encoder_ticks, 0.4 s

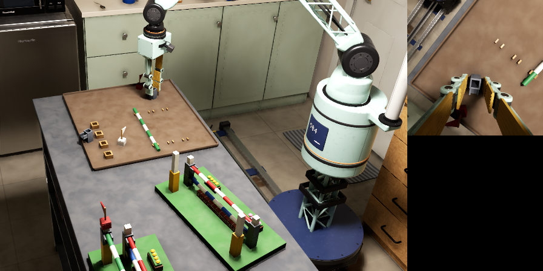R joints 28 44 99 0 37 -151, 733 -380 57, 0 0 -100, 84 54 0, 38. Torso joints 155. Base. Camera 1380 1344 1122, -38 -72 -58, -91 41 9
2371,2544,3179,2049,2472,330,38,155,0,0,2048

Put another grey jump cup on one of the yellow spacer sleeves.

2371,2552,3185,2048,2453,330,38,155,0,0,2048
